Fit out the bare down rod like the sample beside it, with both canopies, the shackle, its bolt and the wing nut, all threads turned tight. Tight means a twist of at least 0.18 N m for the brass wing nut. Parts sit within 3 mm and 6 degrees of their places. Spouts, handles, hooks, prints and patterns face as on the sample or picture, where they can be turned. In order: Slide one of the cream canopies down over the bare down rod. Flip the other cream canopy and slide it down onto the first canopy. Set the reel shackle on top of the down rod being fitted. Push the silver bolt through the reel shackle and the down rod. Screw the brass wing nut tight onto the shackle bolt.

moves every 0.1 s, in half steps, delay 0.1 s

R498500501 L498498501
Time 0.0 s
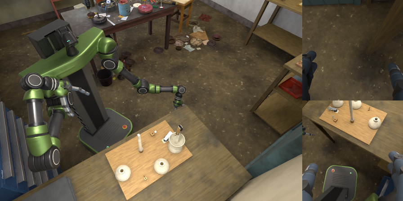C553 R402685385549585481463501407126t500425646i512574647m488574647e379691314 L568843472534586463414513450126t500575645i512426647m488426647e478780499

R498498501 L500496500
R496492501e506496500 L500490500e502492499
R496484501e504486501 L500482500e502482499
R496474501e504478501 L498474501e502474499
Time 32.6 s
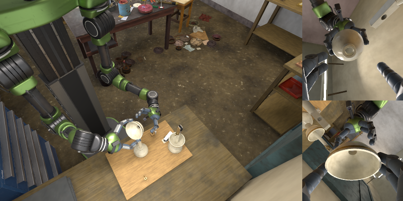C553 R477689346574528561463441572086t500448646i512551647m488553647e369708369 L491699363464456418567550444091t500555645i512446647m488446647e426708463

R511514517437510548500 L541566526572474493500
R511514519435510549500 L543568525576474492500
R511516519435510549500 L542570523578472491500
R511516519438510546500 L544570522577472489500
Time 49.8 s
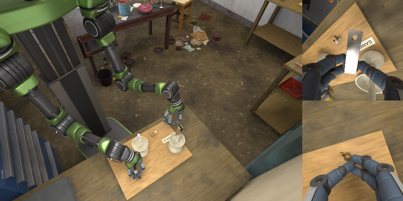C553 R478749311515590459408497462000t500496644i512506647m488503645e377707367 L526729384472592473595523479020t500518644i512481646m488481646e456705444

R463468505437446495500 L470382494450518550500
R464466507437448497500 L462390482448520551500
R465466510435450498500 L450404467447520553500
R466468512434452499500 L441418453445520554500
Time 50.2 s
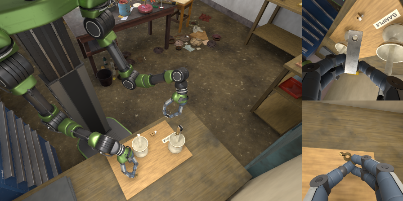C553 R472743311535568436424480438000t500496644i512506647m488503645e362709374 L521707383444569453583540460020t500518644i512481646m488481646e466701445

R469470513434452499500 L430436440446520556500
R471468515432452499500 L423452428445518554500
R472468517432454499500 L417470417447518553500
R475468520432456499500 L414484410450516550500
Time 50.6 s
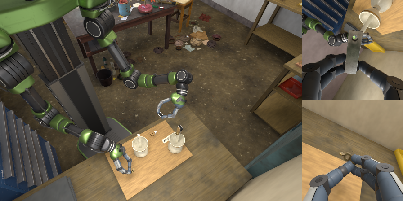C553 R467737313556540427444453431000t500496644i512506647m488503645e349708381 L510694373422530445562546436020t500518644i512481646m488481646e467701445

R476468521430456500500 L414500410454514544500
R479468525428458501500 L420510414461512540500
R482468526428458501500i500488495 L434520430470510530500
R485468529428460501500 L451522447478506523500
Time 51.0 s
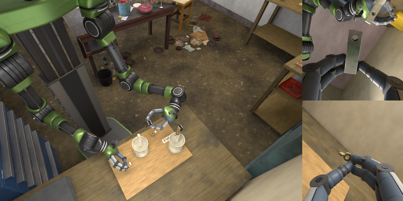C553 R463731317575509435461426445000t500496644i512506647m488503645e340706387 L495692357414491451543539419020t500518644i512481646m488481646e462703442

R486466531427462503500 L469520469
R488466536427462503500 L484516486494500506500
R490464538425464504500 L494508496
R493464541425464504500
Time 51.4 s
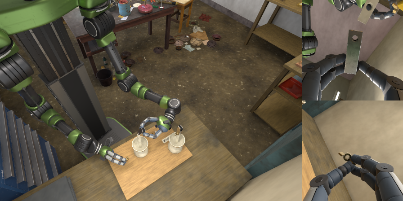C553 R461725322589486456472408474000t500496644i512506647m488503645e337704392 L489695350414477455536535414020t500518644i512481646m488481646e459703440

R496464542423466504500 L498500501
R497464544423468504500
R498464547424470506500
R501464551424470506500
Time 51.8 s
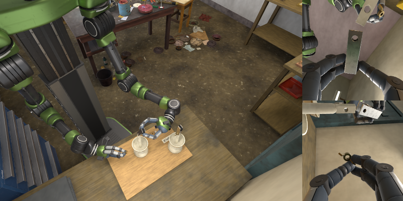C553 R461718330595474485476404513000t500496644i512506647m488503645e337704394 L489696350414477455536535414020t500518644i512481646m488481646e459703440

R503462554422472507500
R505462556422474507500
R507462559422476507500
R510462562424476508500
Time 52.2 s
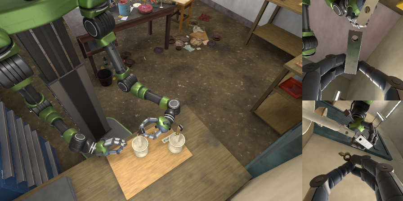C553 R461711341596480517473422556000t500496644i512506647m488503645e335703395 L489696350414477455536535414020t500518644i512481646m488481646e459703440

R508464559429478509500 Lt500491497i500509497m500510497
R509466554439482507500
R507474542453488504500
R505482530469492503500
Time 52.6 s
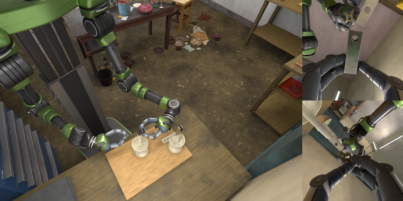C553 R463706351594494533469446578000t500496644i512506647m488503645e333703393 L489696350414477455536535414020t500518644i512482646m488481646e459703440

R502490516484496502500
hold
Rt500509496i500488494
hold
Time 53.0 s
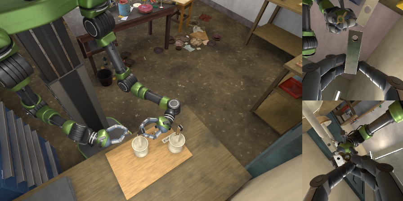C553 R464704354593500537466457584000t500496644i512506647m488503645e331702392 L489696350414477455536535414020t500518644i512482646m488481646e459703440

hold
L498500501499502498500
L498502501
L498504501497504497500
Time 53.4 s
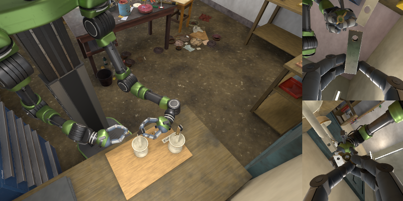C553 R464704354593500537466457584000t500495645i512505646m488503645e331702392 L489696350414477455536535414020t500518644i512482646m488481646e459703440

L496506501494504496500
L496506499494506496500
L493506498
L491502499
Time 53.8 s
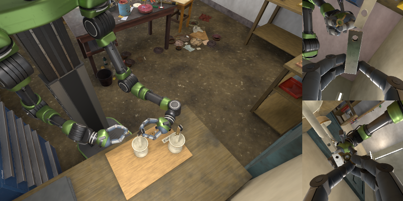C553 R464704354593500537466457584000t500495645i512505646m488503645e331702392 L488697350412478458534532412020t500518644i512482646m488481646e461702439

L489500498501502496500
L489498498504500492500
L488498496507500485500
L488498496510500481500
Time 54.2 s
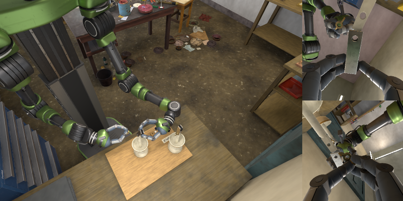C553 R464704354593500537466457584000t500495645i512505646m488503645e331702392 L487698349411481459534532412020t500518644i512482646m488481646e460702439

L488498496510500480500
L490500497510500481500
L491500499509500484500
L493502498506500487500
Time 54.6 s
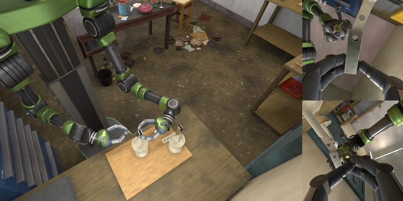C553 R464704354593500537466457584000t500495645i512505646m488503645e331702392 L485698348410493458538533413020t500518644i512482646m488481646e460702439

L494506500503500490500
L496508501500500494500
L498510505499500496500
L498510507
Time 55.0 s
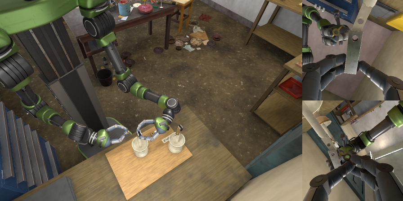C553 R464704354593500537466457584000t500495645i512505646m488503645e331702392 L484699348409500458540533414020t500518644i512482646m488481646e459703439

L498510507497500499500
L498510507497500499500
L498510505497500497500
L498508505
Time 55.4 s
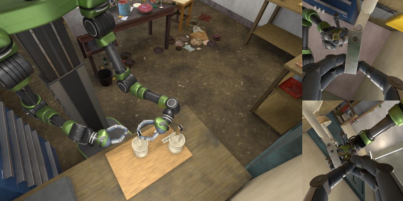C553 R464704354593500537466457584000t500495645i512505646m488503645e331702392 L484701349409500458540531414020t500518644i512482646m488481646e459703439

L496504506
L495500508497500499500
L493498511492500496500
L495498510487500494500
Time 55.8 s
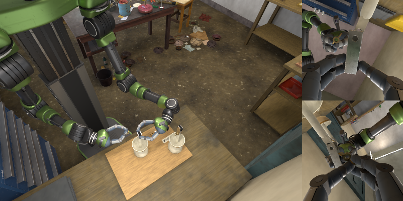C553 R464704354593500537466457584000t500495645i512505646m488503645e331702392 L484703350409501458541530414020t500518644i512482646m488481646e458703440

L495498510482500492500
L495498508480500490500
L495500508479500489500
Ri500487493 L495500508479500489500
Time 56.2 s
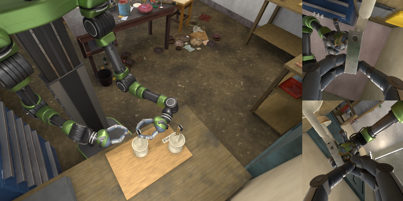C553 R464704354593500537466457584000t500495645i512505646m488503645e331702392 L483702351409501458542519411020t500518644i512482646m488481646e457704441

L496502508482500492500
L498504505485500495500
L498506501490500495500
L498508501
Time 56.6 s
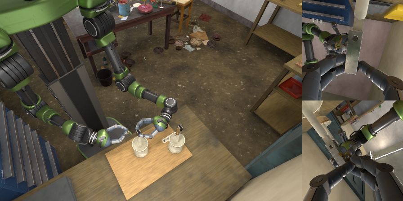C553 R464704354593500537466457584000t500495645i512505646m488503645e331703392 L483703352409502458543507410020t500518644i512482646m488481646e456704442

L498508501t500492498i500509496
L498508501
L500506500
hold
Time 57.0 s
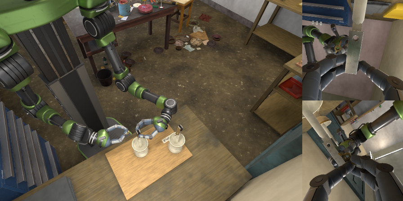C553 R464704354593500537466457584000t500495645i512505646m488503645e331703392 L483705352410502457543504410020t500519645i512482645m488482646e455704442

L498498501
hold
hold
hold
hold
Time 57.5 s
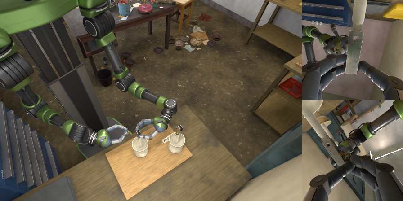C553 R464704354593500537466457584000t500495645i512505646m488503645e331703392 L483705352410502457543504410020t500519645i512483645m488482646e456704442

hold
Li500506498m500508497
Lt500496499i500503499m500504499
Lt500501500i500499500m500499500
Lt500502500i500498500m500498500
Lt500503500i500497500m500497500
Lt500504500i500496500m500496500
Lt500509500i500491500m500491500
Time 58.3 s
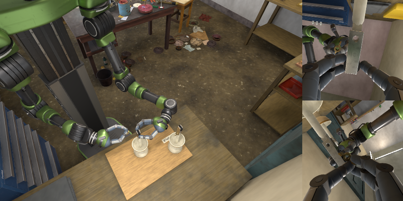C553 R464704354593500537466457584000t500495645i512505646m488503645e331703392 L483705352410502457543504410026t500522645i512480645m488479646e456704442

Li500492501
Li500494501
Li500497501
Li500498500
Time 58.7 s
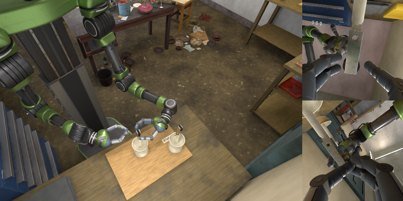C553 R464704354593500537466457584000t500495645i512505646m488503645e331703392 L483705352410502457543504410043t500531645i512471646m488471646e456704442

L501500502
L503500503i500499500
L512500509
L523500515501500497500
L532506524505498492500
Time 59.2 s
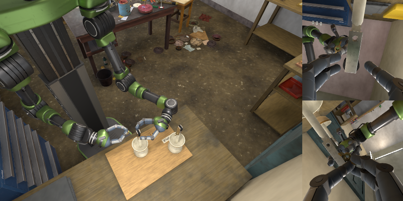C553 R464704354593500537466457584000t500495645i512505646m488503645e331703392 L484705353410502457543504410043t500531645i512470646m488471646e456704442

L539516533514494484500
L541532538524490472500
L536546542534488458500
L528558543541484449500
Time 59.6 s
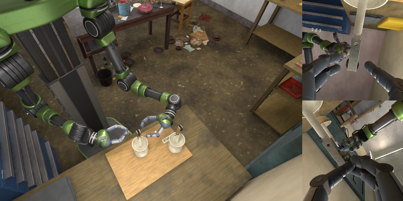C553 R464704354593500537466457584000t500495645i512505646m488503645e331703392 L491709358412517455547508412043t500531645i512470646m488471646e458704443

L525564544547482443500
L522568543550480437500
L522570543552480437500
L520572544552480437500
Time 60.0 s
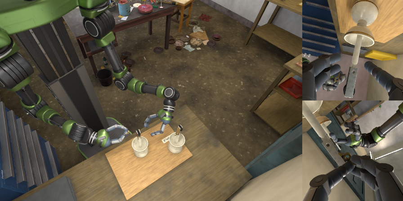C553 R464704354593500537466457584000t500495645i512505646m488503645e331702392 L496722366431558457560513421043t500531645i512470646m488471646e453706447

L522572543552480437500
L520572544552480437500
L519574542552480437500
L519570540548480440500
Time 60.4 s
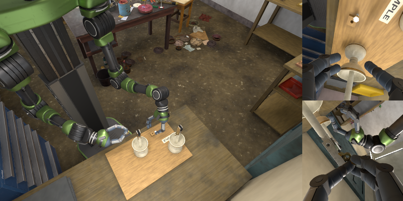C553 R464704354593500537466457584000t500495645i512505646m488503645e332703392 L502738375468592477576510435043t500531645i512470646m488471646e441708451

L517562534544482446500
L514548527533486456500
L509534520523492468500
L505520513515496482500
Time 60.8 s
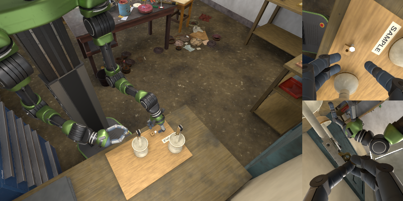C553 R464704354593500537466457584000t500495645i512505646m488503645e332703392 L505747380494600496582502443043t500531645i512470646m488471646e437708454

hold
hold
hold
L499504503t500499500i500501500m500501500
L499510503t500495500i500510500m500509500
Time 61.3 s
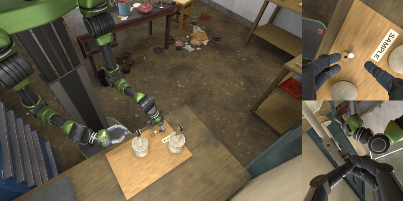C553 R464704354593500537466457584000t500495645i512505646m488503645e332703392 L505749381500600501583500444043t500531645i512470646m488471646e436709455

L499520503
L498530501498498501500t500495500i500505500m500504500
L498536501t500495500i500503500m500503500
L498538501t500495500
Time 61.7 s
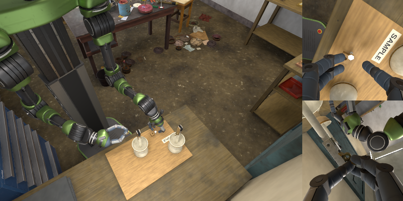C553 R464704354593500537466457584000t500495645i512505646m488503645e332703392 L505753381500600500583500445030t500525645i512478646m488478646e435709456

L499534503t500498500i500502500
L499528503t500494498i500506499m500505499
L499518503t500498500i500501500m500501500
L498512501t500494498i500504499m500504499
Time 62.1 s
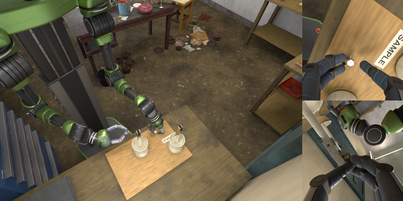C553 R464704354593500537466457584000t500495645i512505646m488503645e332703392 L506758381499600500584500445024t500521645i512481646m488480646e435709456

Lt500502501i500498501m500499501
hold
Lm500498501
hold
